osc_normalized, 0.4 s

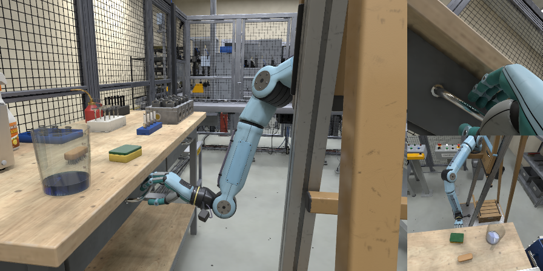R 365 608 50, 1 92 -40, 1 40 92, 32, tips 15 23 124, 21 71 126, 4 69 125, -12 71 122, -28 73 109. Camera -429 310 420, 96 15 -21, 16 -99 0

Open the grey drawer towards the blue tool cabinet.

[-0.003, 0.060, -0.009, 0.000, 0.000, 0.000, 0.31, 0.000, 0.000, 0.000, 0.000, 0.000, 0.000, 0.000, 0.007, -0.002, 0.000, 0.000, 0.000, 0.000, 0.000, 0.000]
